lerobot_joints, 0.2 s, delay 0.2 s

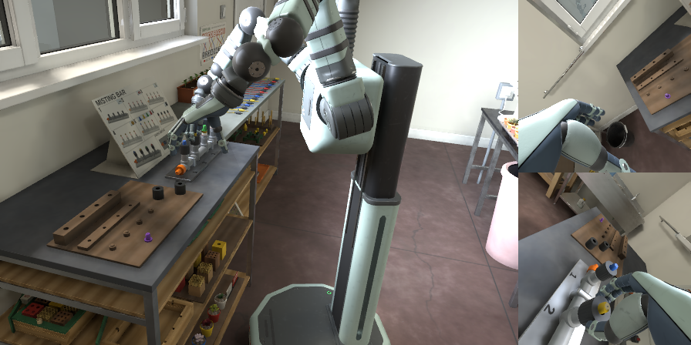R joints 131 32 -18 98 -34 -25 -79, 477 -324 112, 0 0 -100, 52 85 0, 28, tips 10 17 104, 20 58 105, 5 58 105, -9 34 51. L joints 160 -14 -62 125 -56 -16 -18, 407 351 345, 0 0 -100, -100 0 0, 81, tips 13 10 103, 18 -89 104, 3 -89 105, -11 -90 102. Torso joints 710. Base. Camera 349 1122 662, -7 -90 -43, -100 6 5
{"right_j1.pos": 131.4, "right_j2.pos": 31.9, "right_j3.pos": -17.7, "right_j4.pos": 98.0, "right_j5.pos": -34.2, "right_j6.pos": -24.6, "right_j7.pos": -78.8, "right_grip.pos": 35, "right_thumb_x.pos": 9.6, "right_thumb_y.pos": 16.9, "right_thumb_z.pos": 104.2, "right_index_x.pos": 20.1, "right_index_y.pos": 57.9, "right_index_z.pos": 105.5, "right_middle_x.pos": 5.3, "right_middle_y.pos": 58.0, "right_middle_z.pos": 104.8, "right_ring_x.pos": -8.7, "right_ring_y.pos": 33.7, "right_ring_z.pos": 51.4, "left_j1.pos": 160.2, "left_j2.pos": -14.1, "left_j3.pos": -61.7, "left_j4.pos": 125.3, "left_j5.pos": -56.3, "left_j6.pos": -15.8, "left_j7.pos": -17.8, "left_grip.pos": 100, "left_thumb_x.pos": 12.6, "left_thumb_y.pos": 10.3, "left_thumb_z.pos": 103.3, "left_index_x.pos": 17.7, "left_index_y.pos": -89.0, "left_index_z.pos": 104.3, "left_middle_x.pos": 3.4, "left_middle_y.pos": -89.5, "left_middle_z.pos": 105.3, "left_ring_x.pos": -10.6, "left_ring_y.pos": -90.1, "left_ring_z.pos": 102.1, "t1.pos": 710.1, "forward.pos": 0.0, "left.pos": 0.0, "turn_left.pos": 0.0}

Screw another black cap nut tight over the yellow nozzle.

{"right_j1.pos": 139.0, "right_j2.pos": 27.2, "right_j3.pos": -14.5, "right_j4.pos": 118.9, "right_j5.pos": -13.3, "right_j6.pos": 15.0, "right_j7.pos": -39.8, "right_grip.pos": 16, "right_thumb_x.pos": 14.6, "right_thumb_y.pos": 30.9, "right_thumb_z.pos": 101.2, "right_index_x.pos": 19.1, "right_index_y.pos": 51.9, "right_index_z.pos": 103.5, "right_middle_x.pos": 5.3, "right_middle_y.pos": 52.0, "right_middle_z.pos": 102.8, "right_ring_x.pos": -8.7, "right_ring_y.pos": 34.7, "right_ring_z.pos": 48.9, "left_j1.pos": 160.2, "left_j2.pos": -13.9, "left_j3.pos": -61.7, "left_j4.pos": 125.2, "left_j5.pos": -56.3, "left_j6.pos": -15.7, "left_j7.pos": -17.9, "left_grip.pos": 100, "left_thumb_x.pos": 12.6, "left_thumb_y.pos": 10.3, "left_thumb_z.pos": 103.3, "left_index_x.pos": 17.8, "left_index_y.pos": -89.0, "left_index_z.pos": 104.3, "left_middle_x.pos": 3.4, "left_middle_y.pos": -89.5, "left_middle_z.pos": 105.3, "left_ring_x.pos": -10.6, "left_ring_y.pos": -90.1, "left_ring_z.pos": 102.1, "t1.pos": 710.1, "forward.pos": 0.0, "left.pos": 0.1, "turn_left.pos": 0.0}
